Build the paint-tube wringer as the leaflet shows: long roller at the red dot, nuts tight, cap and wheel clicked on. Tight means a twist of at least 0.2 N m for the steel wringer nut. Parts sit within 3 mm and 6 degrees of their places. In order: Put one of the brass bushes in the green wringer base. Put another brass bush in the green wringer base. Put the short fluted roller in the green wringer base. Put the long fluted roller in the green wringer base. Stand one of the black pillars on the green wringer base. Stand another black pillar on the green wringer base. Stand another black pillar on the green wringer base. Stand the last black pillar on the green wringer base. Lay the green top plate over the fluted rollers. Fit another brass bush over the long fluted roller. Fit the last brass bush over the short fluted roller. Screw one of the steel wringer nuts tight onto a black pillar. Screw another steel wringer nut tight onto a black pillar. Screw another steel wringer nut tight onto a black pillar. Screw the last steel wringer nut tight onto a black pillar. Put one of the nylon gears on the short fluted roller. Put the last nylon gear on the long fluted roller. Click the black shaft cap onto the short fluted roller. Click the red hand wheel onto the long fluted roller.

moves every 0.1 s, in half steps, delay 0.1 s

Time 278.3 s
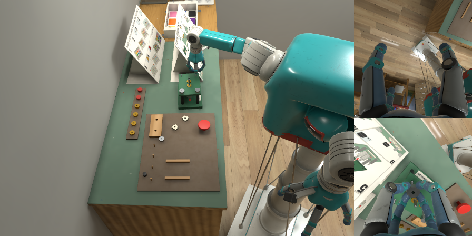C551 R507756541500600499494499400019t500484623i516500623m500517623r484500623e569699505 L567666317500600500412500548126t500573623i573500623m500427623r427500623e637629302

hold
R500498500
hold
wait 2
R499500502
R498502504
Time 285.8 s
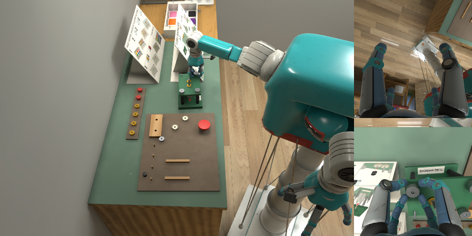C551 R506763542500600500426500433036t500475623i524500623m500525623r476500623e565707500 L567666317500600500412500548126t500573623i573500623m500427623r427500623e637629302

R500498500498392499500
R502496501500390500500
R502498501497392501500e509476513
R500498500498392499500
R500498500498392499500
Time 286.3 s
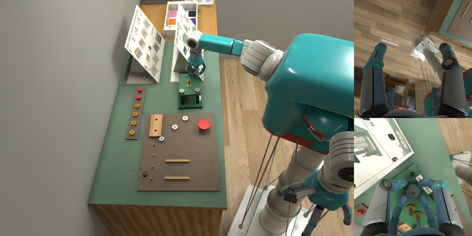C551 R506763542500600500527500404036t500475623i524500623m500525623r476500623e567700504 L568666317500600500412500548126t500573623i573500623m500427623r427500623e637629302

R500498500498400499500
R502498501500436500500
hold
hold
hold
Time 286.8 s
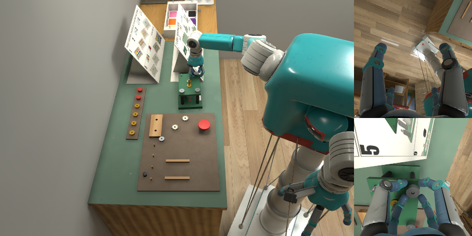C551 R506763542500600500575500434036t500475623i524500623m500525623r476500623e568695507 L567666317500600500412500548126t500573623i573500623m500427623r427500623e637629302

Rt500505500i495500500m500496500r504500500
Ri494500500m500495500
R500498500500502500500t500506500m500495500r504500500
Rt500506500i494500500m500495500r505500500
R500498500500504500500t500505500i494500500m500495500e500508496
R500498500500508500500t500500499i499500499m500495500r505500500
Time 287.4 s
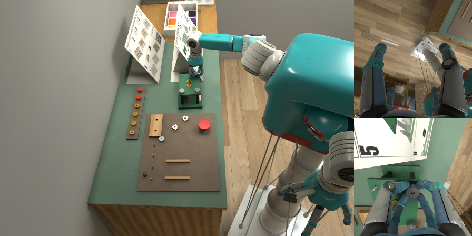C551 R506763542500600500575500433024t500482624i519500624m500520623r480500623e568695507 L567666317500600500412500548126t500573623i573500623m500427623r427500623e637629302

R500498500500514500500t500505498i493500497m500494498r505500498
R500498500500522500500t500512494i484500491m500486492r514500493
R500498500500540500500t500515493i480500490m500483490r517500491
R500498500499560502500
R500496500501582503500m500484492r515500492
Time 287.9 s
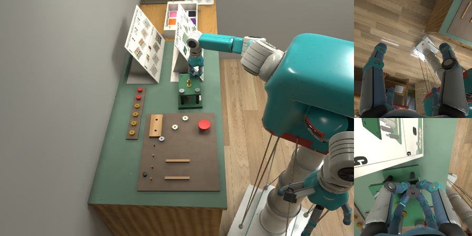C551 R506763542500600500561500421021t500483623i517500623m500517623r483500623e568697506 L567666317500600500412500548126t500573623i573500623m500427623r427500623e637629302

R498496499502596501500t500512494i482500491e494526484
R498496499500602500500
R498496499500606500500t500513493i481500490m500483491r516500491
R498496499502606501500t500515492i479500488m500481489r518500490
R498496499502604501500t500513493i481500490m500483491r516500492e488528479
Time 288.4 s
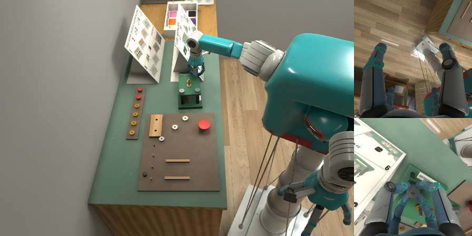C551 R506763542500600500470500405020t500483623i517500623m500517623r483500622e567703503 L567666317500600500412500548126t500573623i573500623m500427623r427500623e637629302

R498496499502604501500t500515492i479500488m500481489r518500490
R498496499502606501500t500516491i477500486m500479488r520500488
R497496501501604503500t500517490i476500485m500478487r521500487
R497496501501604503500i476499486e481528478
R497494501502606501500t500517491
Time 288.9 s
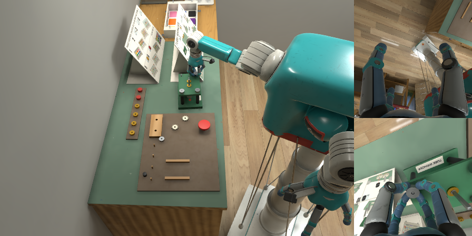C551 R506763542500600500408500461020t500484623i516500623m500517622r483500622e563710497 L567666317500600500412500548126t500573623i573500623m500427623r427500623e637629302

R497494501502604501500
R497494501502604501500
R497494501501604503500
R497494501501606503500e468524474
R497494501502606501500
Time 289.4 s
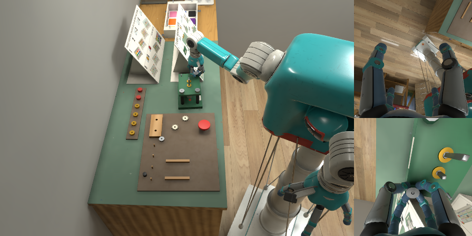C551 R506764542500600500416500554020t500484623i516500623m500517622r483500622e558716492 L567666317500600500412500548126t500573623i573500623m500427623r427500623e637629302

R497494501502604501500
R497494501502602501500
R497494501502606501500
R497494501502606501500
R497494501502604501500
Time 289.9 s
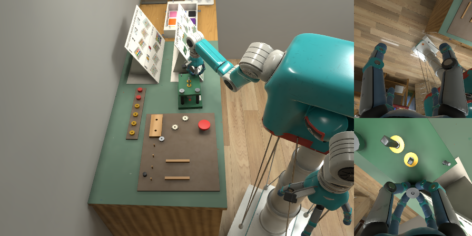C551 R506764542500600500507500600020t500484623i516500623m500517622r483500622e549721485 L567666317500600500412500548126t500573623i573500623m500427623r427500623e637629302

R497494501502604501500
R497494501502604501500
R497492501502598501500
R498492499500562500500
hold
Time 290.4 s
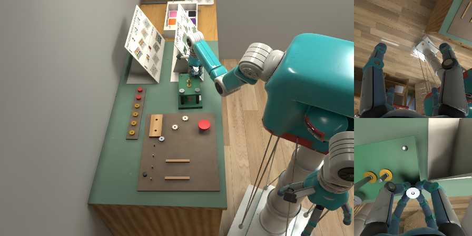C551 R506764542500600500580500560020t500484623i516500623m500517622r483500622e540724479 L567666317500600500412500548126t500573623i573500623m500427623r427500623e637629302

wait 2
Rt500509496i487499494m500488494r512499495
Rt500499500i499500500m500499500r501500500
R498494499502494501500t500498500i501500500m500501500r499500500
R500494500500488500500t500497500i502500500m500502500r497500500
R500496500500474500500t500497500i503500499m500503499r497500499
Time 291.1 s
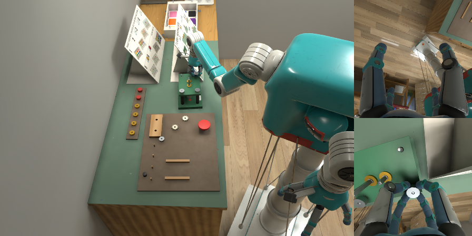C551 R506763542500600500585500553023t500482623i518500624m500519624r481500623e539724479 L567666317500600500412500548126t500573623i573500623m500427623r427500623e637629302

R500498500500456500500t500494500i506500499m500505499r494500500
R502500501501428498500m500505499
R502498501499406497500m500504500r497500501e529494518
R502498501498394499500m500501500
R500500500498392499500
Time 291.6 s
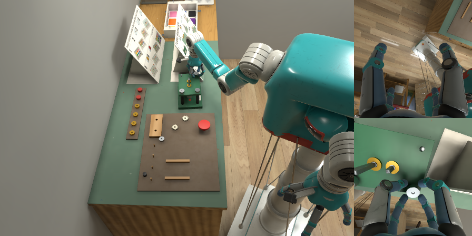C551 R506763542501600501547499588035t500476623i524500623m500525622r476500623e544723482 L567666317500600500412500548126t500573623i573500623m500427623r427500623e637629302

R502500501498392499500m500500501
R502498501498392499500
R502498501498392499500
R500498500499392502500
R500498500497392501500
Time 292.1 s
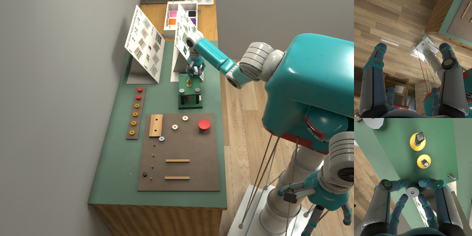C551 R506763542501600500451500587036t500476623i524500623m500525623r476500623e554719489 L567666317500600500412500548126t500573623i573500623m500427623r427500623e637629302

R502498501498392499500e523480522
R499498502500392500500
R500498500500392500500
R502496501498392499500
R502498501498392499500
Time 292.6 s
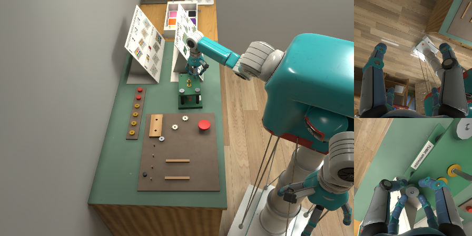C551 R506763542500600500401500516036t500476623i524500623m500525624r476500623e561713495 L567666317500600500412500548126t500573623i573500623m500427623r427500623e637629302

R500498500498392499500e515478520
R500498500498392499500
R500498500500390500500
R502498501500392500500
R500498500498392499500e506476516
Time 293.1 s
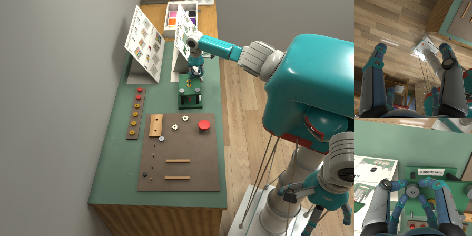C551 R506763542500600500441500419036t500476623i524500623m500525624r476500623e566706501 L567666317500600500412500548126t500573623i573500623m500427623r427500623e637629302

R499498502498392499500
R500498500498392499500
R502496501500392500500
R502496501500392500500e505478513
R502498501498400499500
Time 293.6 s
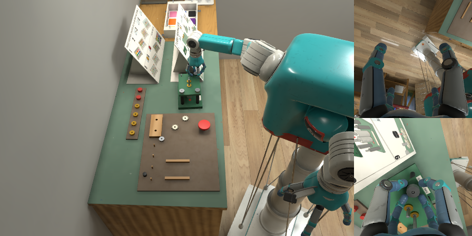C551 R506763542500600500536500407036t500476623i524500623m500525624r476500623e568699506 L567666317500600500412500548126t500573623i573500623m500427623r427500623e637629302

R500500500498436499500
R499498502500476500500
R500498500
hold
Rt500504500i497500501m500495500r505500500
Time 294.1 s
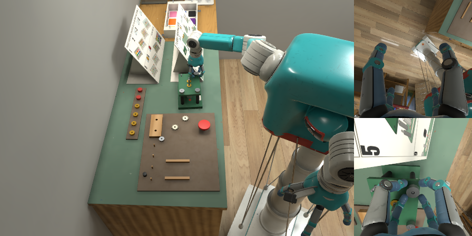C551 R506763542500600500576500435036t500476623i524500623m500525624r476500623e568696507 L567666317500600500412500548126t500573623i573500623m500427623r427500623e637629302

Rt500505500i496500501m500494500
R500498500500502500500t500505500i495500500m500494500r506500500
Rt500505500i494500500m500494500r506500500
R500498500500502500500t500505500i494500500m500494500r506500500
R500498500500504500500t500500499i494500500m500498500r501500500
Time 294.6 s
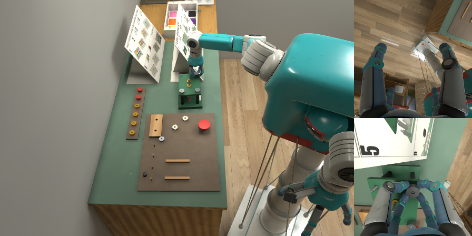C551 R506763542500600500575500434025t500481623i520500623m500519624r481500624e568696507 L567666317500600500412500548126t500573623i573500623m500427623r427500623e637629302

R500498500500508500500t500504498i495500497m500493497r507500497
R500500500500514500500t500511495i486500492m500484492r516500492
R500500500500524500500t500514494i482500490m500480489r520500489
R500498500500540500500m500481490
R500496500502558501500t500512494
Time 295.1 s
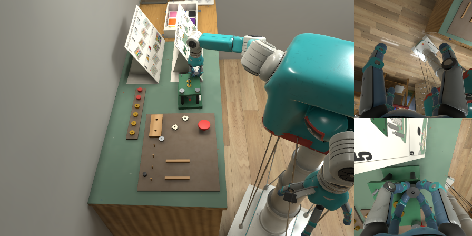C551 R506763542500600500564500423021t500483623i517500623m500517623r483500623e568696507 L567666317500600500412500548126t500573623i573500623m500427623r427500623e637629302

R500496500502580501500r518500491e498524486
R500496500501596503500
R500496500501604503500
R500496500500604500500
R500496500500604500500
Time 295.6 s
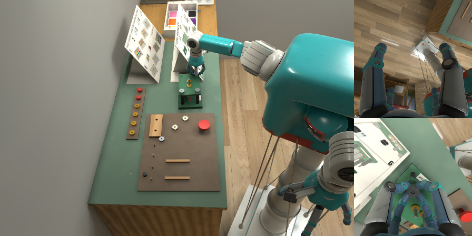C551 R506763542500600500498500400021t500483623i517500623m500517623r483500623e567702503 L567666317500600500412500548126t500573623i573500623m500427623r427500623e637629302

R500496500502604501500e490528480
R500496500502606501500
R500496500500604500500
R500496500500606500500
R500496500502604501500e482528476
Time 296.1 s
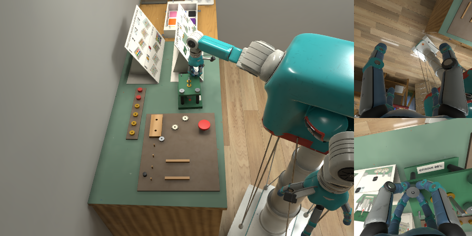C551 R506763542500600500412500453021t500483623i517500623m500517623r483500623e564708499 L567666317500600500412500548126t500573623i573500623m500427623r427500623e637629302

R498496499502604501500
R498496499502606501500
R498496499502606501500
R498496499502604501500t500514493i481500490m500480489r520500489
R498496499501604503500t500515492i479500488m500478487r523500487
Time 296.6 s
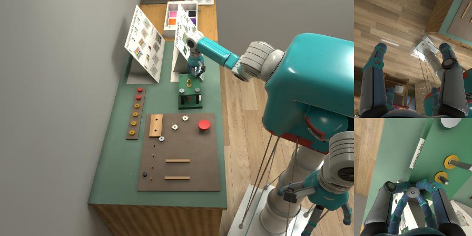C551 R506763542500600500411500546021t500483623i517500623m500517623r483500623e559715493 L567666317500600500412500548126t500573623i573500623m500427623r427500623e637629302

R498496499501604503500t500514493i481500490m500480489r520500489e468524474
R497494501500604500500t500515492i479500488m500478487r523500487
R497494501500606500500t500517491i477500487m500476486r525500485
R497494501502604501500
R498494499502604501500
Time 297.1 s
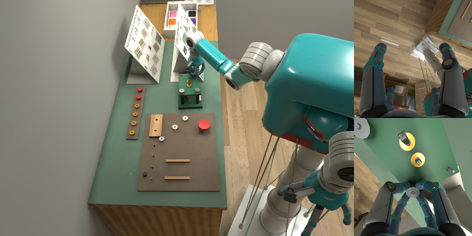C551 R507764542500600500487501599020t500483623i517500623m500517623r483500623e551720487 L567666317500600500412500548126t500573623i573500623m500427623r427500623e637629302

R497494501502604501500
R497494501502606501500
R497494501502604501500
R497494501502596501500
R497494501502562501500
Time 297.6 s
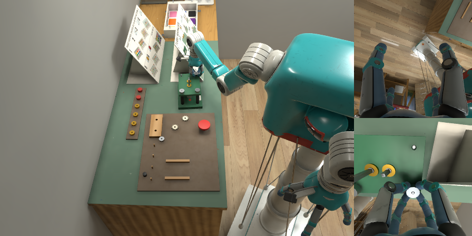C551 R507764542500600500574500567020t500483623i517500623m500517623r483500623e542723481 L567666317500600500412500548126t500573623i573500623m500427623r427500623e637629302

hold
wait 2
Rt500508496i488500494m500487494r513500494
R498494499t500501500i499500500m500499500r501500500
R498494499500494500500t500498500i501500500m500501500r499500500
R500496500500488500500t500497500i502500500m500502500r498500500
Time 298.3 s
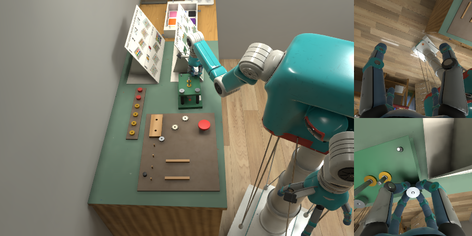C551 R507764542500600500585500552021t500483623i517500623m500517623r483500624e539724479 L567666317500600500412500548126t500573623i573500623m500427623r427500623e637629302

R500496500500474500500t500496499i503500499m500503499r497500499
R500498500500456500500t500495500i506500500m500505499r494500499
R502498501499428497500t500496500m500505499r495500499
R502498501499404497500m500503500
R501498503498394499500e535492520
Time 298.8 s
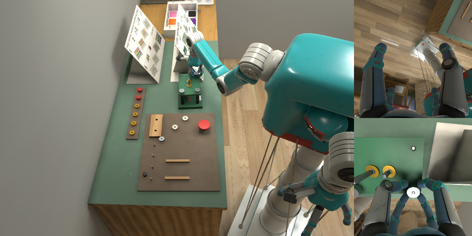C551 R506763541500600500563500578033t500477623i523500623m500523623r477500623e543723481 L567666317500600500412500548126t500573623i573500623m500427623r427500623e637629302

R502500501497392501500t500499500
R500498500500392500500
R502498501500392500500
R502498501498392499500
R502498501498392499500
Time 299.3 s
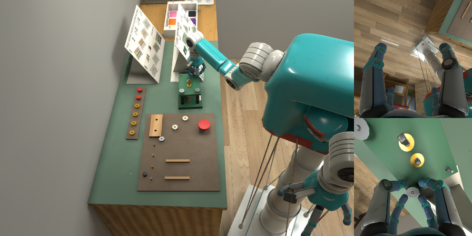C551 R506763542500600501478499598035t500476623i524500623m500525623r475500623e553720487 L567666317500600500412500548126t500573623i573500623m500427623r427500623e637629302

R500498500498392499500
R500498500498392499500e523480522
R502498501498392499500
R502498501498392499500
R500498500500392500500
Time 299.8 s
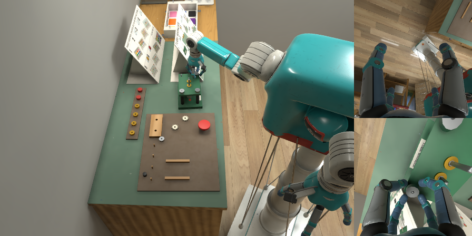C551 R506763542500600500403500525036t500476623i524500623m500525623r475500623e560714494 L567666317500600500412500548126t500573623i573500623m500427623r427500623e637629302

R500498500500392500500
R500498500498394499500e513476519
R499498502498392499500
R499498502498392499500
R502498501498390499500
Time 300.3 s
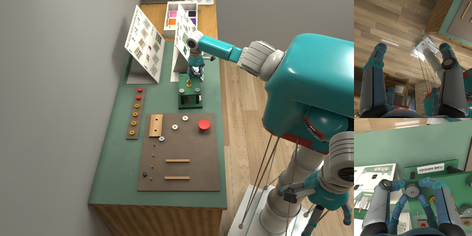C551 R506763542500600500420500440036t500476623i524500623m500525623r475500623e565707500 L567666317500600500412500548126t500573623i573500623m500427623r427500623e637629302

R502498501498390499500e509478515
R502498501498392499500
R500498500500392500500
R500496500500392500500
R500496500498392499500e505476513
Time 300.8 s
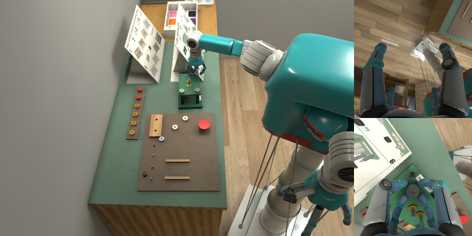C551 R506763542500600500508500400036t500476623i524500623m500525623r475500623e567700505 L567666317500600500412500548126t500573623i573500623m500427623r427500623e637629302

R502498501498400499500
R500500500498436499500
R500498500500476500500
hold
hold
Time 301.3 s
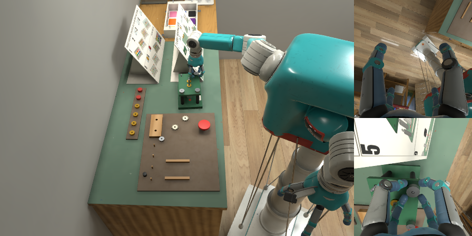C551 R506763542500600500576500435036t500476623i524500623m500525623r475500623e568695507 L567666317500600500412500548126t500573623i573500623m500427623r427500623e637629302

Rt500504500i495500500m500495500r503500500
Rr504500500
R500498500500502500500t500504500i494500500m500494500r504500500
R500498500500504500500t500504500i494500499m500494499r504500500
R500498500500506500500t500504500i494500499m500494499r504500500
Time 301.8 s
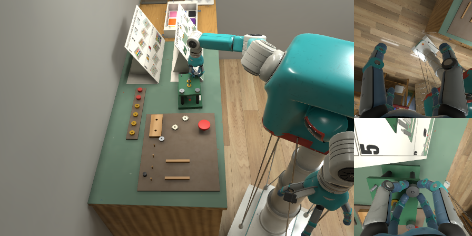C551 R506763542500600500576500434026t500480623i519500623m500520623r479500623e568695507 L567666317500600500412500548126t500573623i573500623m500427623r427500623e637629302

R500498500500508500500t500504500i495500500m500495500r504500500
R500498500500512500500t500499500i500500499m500501500r504500500
R500498500500522500500m500500499
R500498500500540500500t500507497i489500495m500489495r508500496
R500498500500560500500t500514494i480500491m500481491r517500491
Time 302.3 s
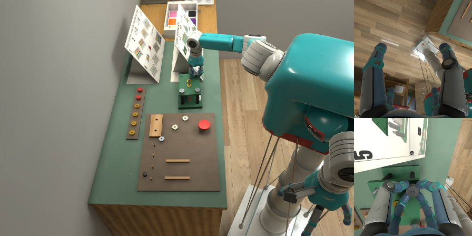C551 R506763542500600500565500424024t500480623i518500623m500518623r482500623e568696507 L567666317500600500412500548126t500573623i573500623m500427623r427500623e637629302

R499498502502580501500m500482491e498524486
R499498502502596501500i482500491
R500498500502604501500
R500498500502604501500t500513493i480500489m500480489r518500490
R499498502501604503500t500512494i482500490m500483491r516500491e491528481
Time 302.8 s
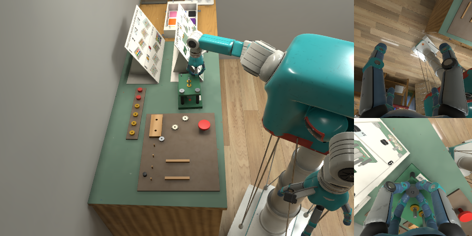C551 R506763542500600500490500400020t500483623i516500623m500516623r483500623e567701504 L567666317500600500412500548126t500573623i573500623m500427623r427500623e637629302

R499498502501606503500
R500496500502604501500t500513494i481500490m500482490r517500491
R499496502500606500500t500512494i482500490m500483491r516500492
R499498502500606500500e483528479
R500496500502606501500
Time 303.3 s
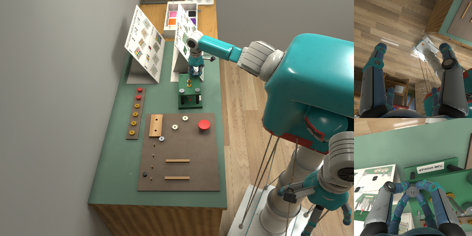C551 R506763542500600499412500452020t500483623i516500623m500516623r483500623e565708499 L567666317500600500412500548126t500573623i573500623m500427623r427500623e637629302

R500496500502604501500
R500498500502604501500i482500491
R500496500502604501500m499483491e476526476
R500496500502606501500m499483491
R500496500500606500500
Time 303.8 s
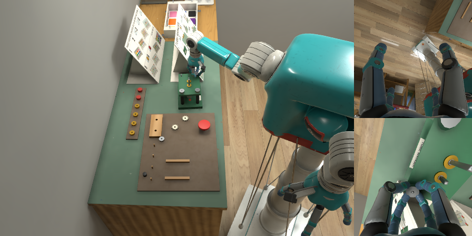C551 R506763542500600500411500545020t500483623i516500623m500516623r483500623e560715493 L567666317500600500412500548126t500573623i573500623m500427623r427500623e637629302

R500496500500606500500m499483491
R500496500502604501500t500513493i481500489m499482490r517500491
R500496500502602501500t500512494i482500490m499483491r516500492
R500496500502604501500m499483491e462518472
R500496500502606501500m499483491
